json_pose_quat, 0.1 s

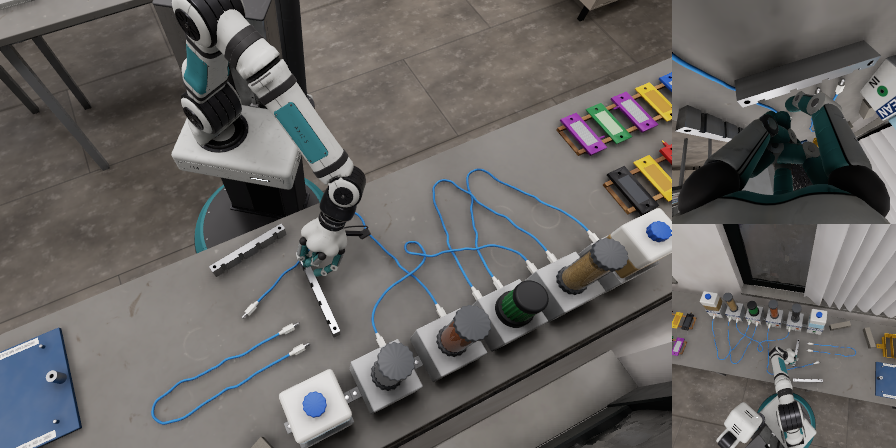R 388 325 82, 44 -24 -87, 76 -41 50, 24, tips 0 25 105, 16 -5 146, -16 -19 78, 5 -9 124, -16 -5 146. Base. Camera 742 459 1097, -43 -9 -90, -20 98 0
{"arm": {"position": [0.388, 0.325, 0.082], "rotation": [0.222, 0.830, 0.495, 0.130], "gripper": 0.024, "thumb": [0.000, 0.025, 0.105], "index": [0.016, -0.005, 0.146], "middle": [-0.016, -0.019, 0.078], "ring": [0.005, -0.009, 0.124], "little": [-0.016, -0.005, 0.146]}, "base": [0.000, 0.000, 0.000]}

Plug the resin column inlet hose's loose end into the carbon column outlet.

{"arm": {"gripper": 0.031, "thumb": [0.000, 0.028, 0.100], "middle": [-0.013, -0.017, 0.093], "ring": [0.012, -0.017, 0.109]}, "base": [0.032, -0.043, 0.001]}
